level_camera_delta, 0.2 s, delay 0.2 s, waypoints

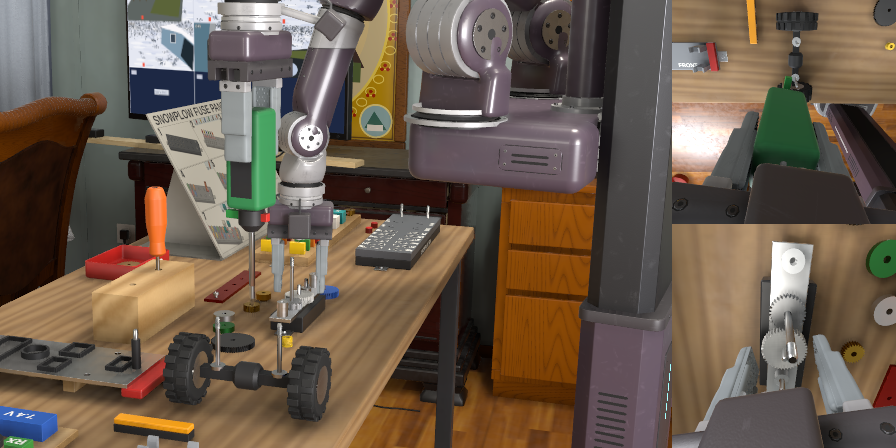R -47 403 1382, -1 100 0, -100 -1 1, 53. L -88 147 1021, 0 100 0, 44 0 90, 46. Base. Camera 461, 0 22 98, 100 -2 0

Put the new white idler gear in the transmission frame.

R486430507500500500496 L501498500500500499490 B500500500
